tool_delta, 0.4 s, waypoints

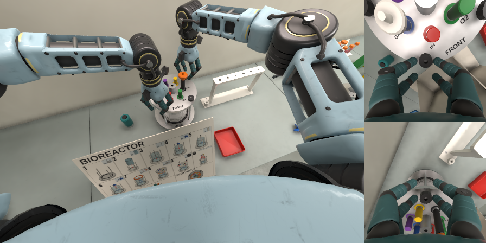R 23 423 485, 0 100 0, 81 0 -59, 29, tips 19 -23 131, 19 23 131, -19 23 131, -19 -23 131. L -91 422 297, 0 100 0, 90 0 -44, 30, tips 19 23 131, 19 -23 131, -19 -23 131, -19 23 131. Base. Camera 628, 0 88 48, 100 0 0

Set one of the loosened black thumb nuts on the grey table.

R500500500500500500499t500500500i500500500m500500500r500501500 L500500500500500500478t500495500i500505500m500507500r500493500 B500500500
